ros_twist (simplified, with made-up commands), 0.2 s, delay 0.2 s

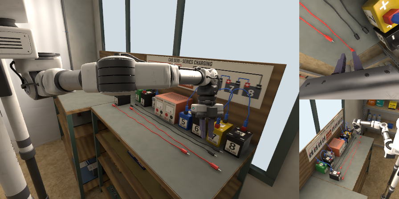R 713 -409 105, -14 -26 -95, 87 -49 1, 21. Base. Camera 236 -636 410, 59 74 -33, 79 -61 4

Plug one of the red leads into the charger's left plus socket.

twist: {linear: {x: -0.020, y: -0.013, z: -0.048}, angular: {x: -0.47, y: 0.14, z: 0.48}}
gripper: {position: 0.021}
cmd_vel: {linear: {x: 0.000, y: 0.000}, angular: {z: 0.00}}
